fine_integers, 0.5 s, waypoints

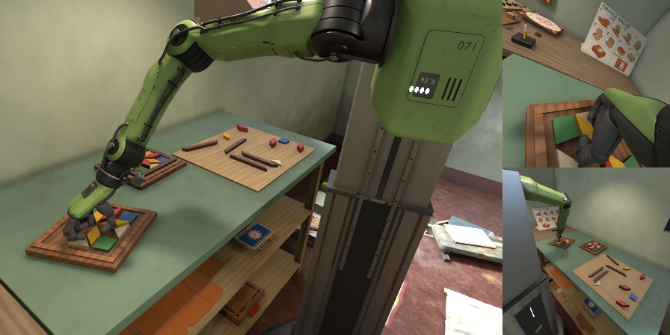R 240 -635 30, 0 4 -100, 81 -59 -2, 19, tips 17 23 107, 17 70 108, 6 44 68, -10 41 61. Base. Camera 716 -131 572, -85 -24 -47, -31 95 9
23951,-63541,2965,-27720,-14099,-328,1888,1709,2295,10657,1681,6991,10802,642,4374,6805,-979,4107,6085,0,0,0

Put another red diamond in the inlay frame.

22997,-64482,4688,-26201,-15080,-73,1812,1706,2393,10658,1650,7009,10794,642,4310,7404,-979,3987,6554,0,0,4
